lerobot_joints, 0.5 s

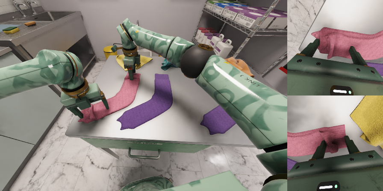R joints 105 2 -83 45 -135 116 -67, 665 -47 863, 0 0 -100, 95 -32 0, 58. L joints 103 40 -84 118 128 -116 -51, 466 143 856, -1 -1 -100, 21 -98 0, 94. Torso joints 178. Base. Head -12 50. Camera 217 -16 1204, 63 -13 -77, -21 -98 0
{"right_j1.pos": 105.5, "right_j2.pos": 1.5, "right_j3.pos": -82.6, "right_j4.pos": 44.7, "right_j5.pos": -134.7, "right_j6.pos": 115.8, "right_j7.pos": -67.2, "right_grip.pos": 53, "left_j1.pos": 103.2, "left_j2.pos": 39.8, "left_j3.pos": -84.2, "left_j4.pos": 118.0, "left_j5.pos": 128.4, "left_j6.pos": -115.5, "left_j7.pos": -51.2, "left_grip.pos": 85, "t1.pos": 177.8, "forward.pos": 0.0, "left.pos": 0.0, "turn_left.pos": 0.0, "pan.pos": -12.0, "tilt.pos": 50.0}

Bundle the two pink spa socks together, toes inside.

{"right_j1.pos": 105.5, "right_j2.pos": 1.4, "right_j3.pos": -82.6, "right_j4.pos": 44.5, "right_j5.pos": -134.7, "right_j6.pos": 115.8, "right_j7.pos": -67.3, "right_grip.pos": 53, "left_j1.pos": 103.1, "left_j2.pos": 37.9, "left_j3.pos": -84.6, "left_j4.pos": 116.6, "left_j5.pos": 128.3, "left_j6.pos": -115.5, "left_j7.pos": -50.8, "left_grip.pos": 64, "t1.pos": 177.6, "forward.pos": 0.0, "left.pos": 0.1, "turn_left.pos": 0.0, "pan.pos": -12.0, "tilt.pos": 50.0}
